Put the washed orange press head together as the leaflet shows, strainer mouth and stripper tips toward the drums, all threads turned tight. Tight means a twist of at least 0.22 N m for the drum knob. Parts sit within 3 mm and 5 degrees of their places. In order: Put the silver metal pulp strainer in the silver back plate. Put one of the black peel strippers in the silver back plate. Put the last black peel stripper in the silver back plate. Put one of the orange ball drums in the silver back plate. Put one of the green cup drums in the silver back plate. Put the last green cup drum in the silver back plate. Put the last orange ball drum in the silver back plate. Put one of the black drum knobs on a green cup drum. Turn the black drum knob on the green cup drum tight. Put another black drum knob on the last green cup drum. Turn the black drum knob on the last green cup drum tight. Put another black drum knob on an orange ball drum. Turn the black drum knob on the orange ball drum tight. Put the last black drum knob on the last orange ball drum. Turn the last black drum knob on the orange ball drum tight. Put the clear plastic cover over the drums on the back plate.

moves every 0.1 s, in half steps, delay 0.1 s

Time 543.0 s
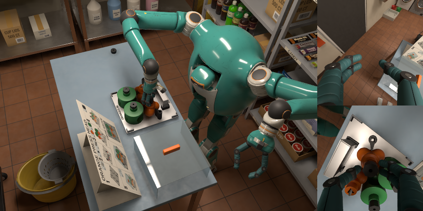C552 R499811500500600500460500408040t500471645i512528646m488528646e473742569 L583749373462575446418500557039t500529646i512473647m488473647e672727431

R500500500500434500500
R500498500500476500500
R500500500
hold
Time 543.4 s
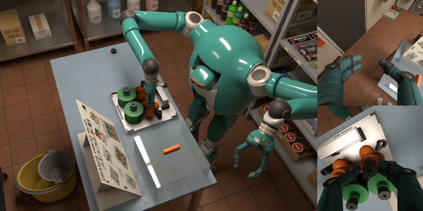C552 R499811500500600499499499400040t500471645i512528646m488528646e472743569 L583749373462575446418500557039t500529646i512473647m488473647e672727431

Rt500504500i500497500m500497500
R500500500500502500500t500505500i500496500m500496500
R500500500500504500500t500505500i500496500m500496500
R500500500500506500500t500505500i500496500m500496500
R500500500500506500500t500505500i500496500m500496500
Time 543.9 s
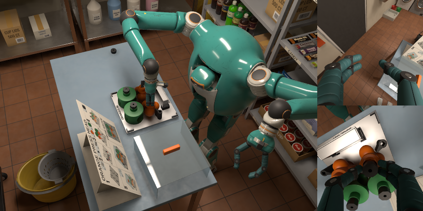C552 R499811500500600499497499400033t500475645i512525646m488525646e472743569 L583749373462575446418500557039t500529646i512473647m488473647e672727431

R500500500500506500500t500499500i500496500m500496500
R500500500500508500500t500502499i500499500m500499500
R500500500500520500500t500507498i500497499m500496499
R500500500502536501500t500513496i500494498m500492498
